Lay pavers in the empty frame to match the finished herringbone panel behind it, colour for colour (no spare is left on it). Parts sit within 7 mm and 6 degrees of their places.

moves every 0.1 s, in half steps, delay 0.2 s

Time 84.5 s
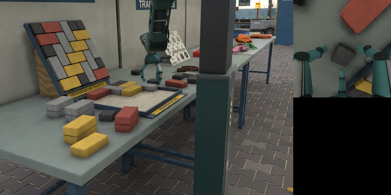C516 R509590650500600500454500411081t500452653i543525653m457525652e511528569

Rt500512500i489494500m510494500
Rt500512500i489494500m507496500
Rt500506500i498499500m502499500
Rt500504498i490494497m510494497
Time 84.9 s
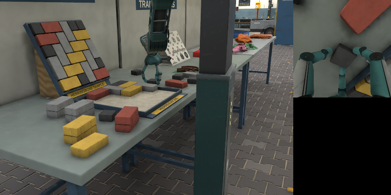C516 R509590650500600500454500411062t500465653i535520654m464521653e511528569

Rt500513494i477487490m524486491
Rt500523490i465480483m535480483
Rt500523490i465480482m536479482
Rt500521491
Ri465480483m535480483
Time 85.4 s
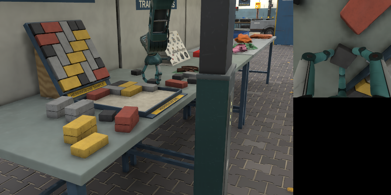C516 R509590650500600500454500411057t500469651i534520652m465520652e511528569

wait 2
R500490500
R500484500
R500480500
R502480496
R505472480
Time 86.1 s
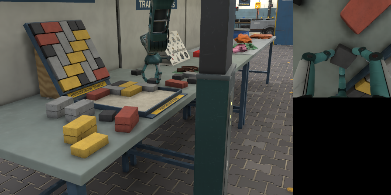C516 R509588650500600500454500411057t500469651i534520652m465520652e511528569

R511464459i465481483m536481483
R520464433i465481483m536481483
R526466412500502500500i465481483m536481483
R528466404i464481483m536481483
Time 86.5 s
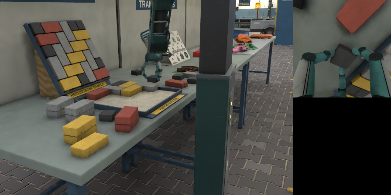C516 R511582645500600500454500411057t500469651i534520652m465520652e513532562

R528466404498504500500i464482483m536481483
R528476404i464482483m536481483
R530490402t500520492i464482483m536481483
R530500402498502498500i464482483m536481483
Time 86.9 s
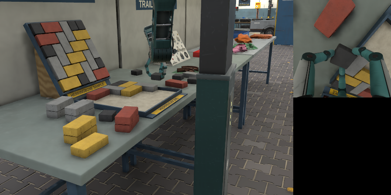C516 R517576626500600501452500412057t500469651i534520652m465520652e516538545

R530504404500504498500i464482483m536481483
R523510422i464482483m536481483
R515516447i464482483m536482483
R506514476498500500500i464482483m536482483
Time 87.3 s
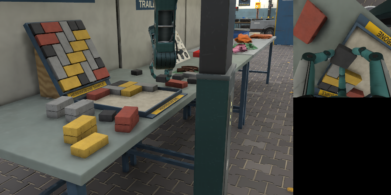C516 R522576606500600501451501413057t500469651i534520652m465520652e518540526

Ri464482483m537482483
Ri464482483m537482483
R500498500i464483483m537482483
R500502498i464483483m537482483
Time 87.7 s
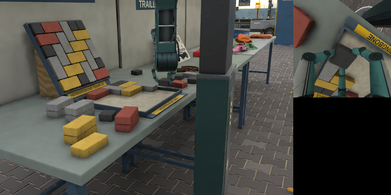C516 R524578601500600500451500413057t500469651i534520652m465520652e518540523

R502518498496500502500i464483483m537482483
R502534500492500505500i464483483m537482483
R500538504i464483483m537482483
R500532504i463483483m537482483
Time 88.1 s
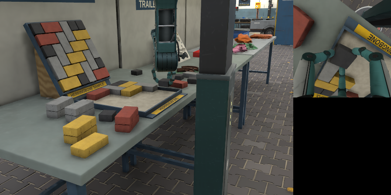C516 R524581601499600498451498413057t500469651i534520652m465520652e518540523

R502522502i463483483m537483483
R502514502500500500500i463483483m537483483
R502506502i463483482m537483482
Ri463483482m537483482
